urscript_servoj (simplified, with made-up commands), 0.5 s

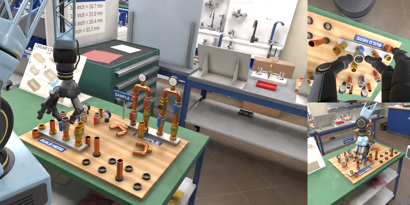R joints -27 37 20 118 -21 32 -60, 456 383 143, -6 -3 -100, -53 85 0, 34, tips 0 -29 175, 30 101 173, 0 28 177, -30 100 173. Torso joints 593. Base. Camera -1 -558 718, 65 63 -42, 72 -69 9
servoj([-0.4774, 0.6520, 0.3442, 2.0590, -0.3635, 0.5565, -1.0464])
rq_move(199)
set_thumb([0.000, -0.029, 0.175])
set_index([0.030, 0.101, 0.173])
set_middle([0.000, 0.028, 0.177])
set_ring([-0.030, 0.100, 0.173])
set_torso([0.593])
set_base([0.000, 0.000, 0.0000])

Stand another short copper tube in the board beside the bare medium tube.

servoj([-0.4732, 0.6579, 0.3678, 1.9589, -0.3402, 0.6512, -1.0605])
rq_move(192)
set_thumb([0.000, -0.031, 0.176])
set_index([0.030, 0.125, 0.157])
set_middle([0.000, 0.030, 0.178])
set_ring([-0.030, 0.125, 0.157])
set_base([0.000, 0.000, -0.0001])
